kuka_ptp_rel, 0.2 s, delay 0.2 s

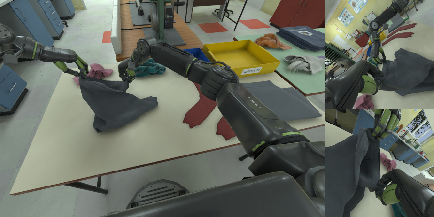R joints 79 8 -73 53 84 -56 -19, 633 51 90, 4 6 -100, 53 85 7, 3, tips 16 42 122, 21 60 125, 4 60 124, -13 57 122, -28 58 109. L joints 79 41 -57 60 109 -81 -58, 595 232 177, 6 -16 -99, -27 95 -17, 0, tips 12 -49 120, 25 -57 125, 4 -60 126, -13 -53 122, -27 -54 109. Torso joints 335. Base. Head -12 52. Camera 98 -14 517, 60 -13 -79, -21 -98 0

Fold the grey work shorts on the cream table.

R: PTP_REL {A1 1.35, A2 4.01, A3 0.92, A4 6.34, A5 -0.84, A6 -1.29, A7 2.29}
R: GRIP(0.0)
L: PTP_REL {A1 0.41, A2 0.71, A3 0.12, A4 2.85, A5 -1.04, A6 0.81, A7 1.44}
